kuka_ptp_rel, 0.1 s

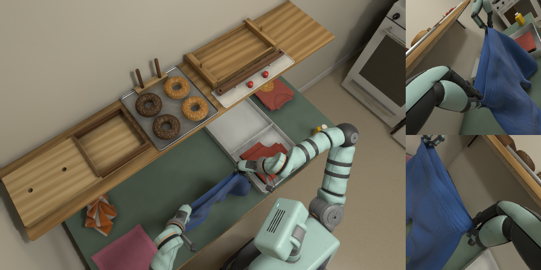R joints 144 76 -83 128 117 -74 80, 423 -57 325, 15 9 -99, 83 53 17, 0, tips 12 44 100, 20 48 106, 4 32 99. L joints 82 98 -23 121 145 -79 25, 423 200 324, 12 -17 -98, -56 80 -20, 0, tips 9 -36 104, 18 -38 104, 3 -42 106. Torso joints 145. Base. Camera 187 306 1473, 36 -27 -89, -62 -79 -1

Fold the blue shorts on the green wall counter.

R: PTP_REL {A1 -2.41, A2 -0.61, A3 -0.65, A4 -0.53, A5 -3.16, A6 1.51, A7 -0.50}
L: PTP_REL {A1 -1.50, A2 -1.59, A3 -1.00, A4 -0.53, A5 -2.98, A6 1.36, A7 -0.89}
